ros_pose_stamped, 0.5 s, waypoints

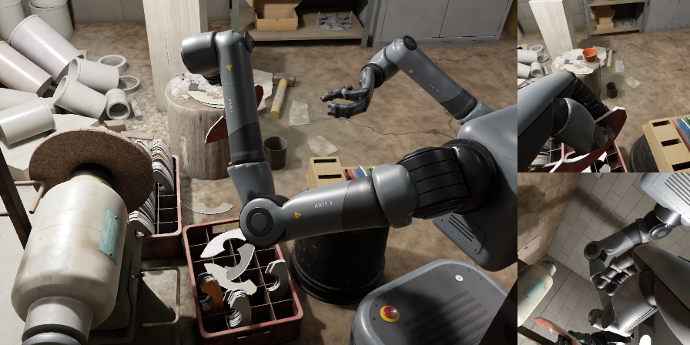R 507 103 653, 24 97 -6, -97 24 0, 31, tips 16 23 123, 26 71 125, 6 71 124, -13 40 66. L 577 289 685, -24 -49 -84, -96 26 12, 0, tips 17 -36 123, 24 -52 124, 6 -50 124, -12 -44 118. Base. Camera -305 760 1302, 66 -38 -65, -48 -88 2
right_pose: {position: {x: 0.5068, y: 0.1034, z: 0.6529}, orientation: {x: -0.449, y: 0.574, z: 0.423, w: 0.539}}
right_gripper: {position: 0.0313}
right_thumb: {thumb_x: 0.0163, thumb_y: 0.0231, thumb_z: 0.1232}
right_index: {index_x: 0.0257, index_y: 0.0709, index_z: 0.1246}
right_middle: {middle_x: 0.0056, middle_y: 0.0708, middle_z: 0.1244}
right_ring: {ring_x: -0.0131, ring_y: 0.0400, ring_z: 0.0665}
left_pose: {position: {x: 0.5765, y: 0.2892, z: 0.6845}, orientation: {x: 0.594, y: -0.753, z: 0.124, w: 0.254}}
left_gripper: {position: 0.0000}
left_thumb: {thumb_x: 0.0172, thumb_y: -0.0361, thumb_z: 0.1228}
left_index: {index_x: 0.0239, index_y: -0.0521, index_z: 0.1237}
left_middle: {middle_x: 0.0056, middle_y: -0.0502, middle_z: 0.1240}
left_ring: {ring_x: -0.0124, ring_y: -0.0441, ring_z: 0.1183}
base: {forward: 0.0000, left: 0.0000, turn_left: 0.000}

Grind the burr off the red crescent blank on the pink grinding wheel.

right_pose: {position: {x: 0.5068, y: 0.1032, z: 0.6528}, orientation: {x: -0.449, y: 0.575, z: 0.422, w: 0.538}}
right_gripper: {position: 0.0311}
right_thumb: {thumb_x: 0.0164, thumb_y: 0.0229, thumb_z: 0.1233}
right_index: {index_x: 0.0259, index_y: 0.0709, index_z: 0.1246}
right_middle: {middle_x: 0.0056, middle_y: 0.0702, middle_z: 0.1243}
right_ring: {ring_x: -0.0132, ring_y: 0.0400, ring_z: 0.0666}
left_pose: {position: {x: 0.5623, y: 0.2586, z: 0.6957}, orientation: {x: 0.528, y: -0.723, z: 0.247, w: 0.371}}
left_thumb: {thumb_x: 0.0213, thumb_y: -0.0663, thumb_z: 0.1088}
left_index: {index_x: 0.0229, index_y: -0.0367, index_z: 0.1164}
left_middle: {middle_x: 0.0056, middle_y: -0.0344, middle_z: 0.1134}
left_ring: {ring_x: -0.0124, ring_y: -0.0442, ring_z: 0.1184}
